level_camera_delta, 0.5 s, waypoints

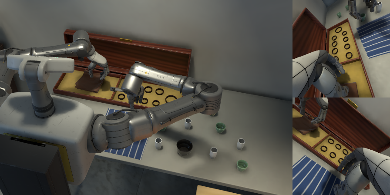R -40 1250 1166, -2 100 -8, 23 9 97, 38, tips 14 23 134, 25 78 136, 6 78 135, -11 78 132. L -238 1255 1367, -24 97 -3, -96 -24 -11, 34, tips 15 -26 134, 25 -76 135, 7 -76 135, -11 -76 132. Base. Camera 1382, 1 72 70, 100 -2 0

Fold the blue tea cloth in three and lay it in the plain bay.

R511503494501500500482t501509499i499493499m500496500r500496500 L508501472502481496496t500498500i500503500m500502499r500502500 B500500500
